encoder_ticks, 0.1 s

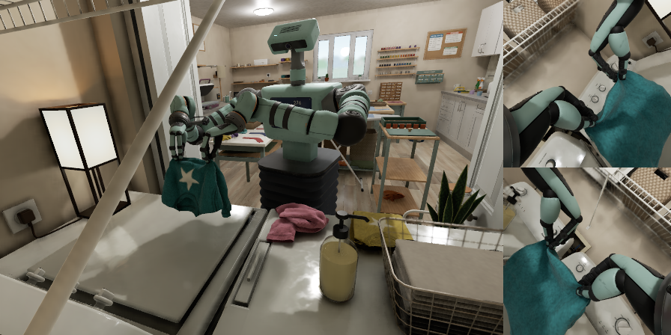R joints 53 39 -24 101 73 -78 36, 579 -109 257, 31 23 -92, 76 52 38, 0, tips 13 33 105, 17 45 106, 4 46 105. L joints 78 32 -58 102 58 -98 99, 554 -12 257, 38 -7 -92, -91 18 -38, 0, tips 10 -37 104, 18 -39 104, 3 -49 105. Torso joints 344. Base. Camera 1011 471 470, -75 -56 -35, -58 82 -6
2656,2491,1780,3192,2884,1165,2455,0,13,33,105,17,45,106,4,46,105,2936,2417,1386,3210,2705,937,3172,0,10,-37,104,18,-39,104,3,-49,105,344,0,0,2048

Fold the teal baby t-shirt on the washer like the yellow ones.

2656,2491,1780,3192,2883,1165,2455,0,15,57,94,16,26,98,3,40,101,2936,2417,1386,3211,2705,938,3172,0,15,-59,94,15,-25,97,4,-41,101,344,0,0,2048
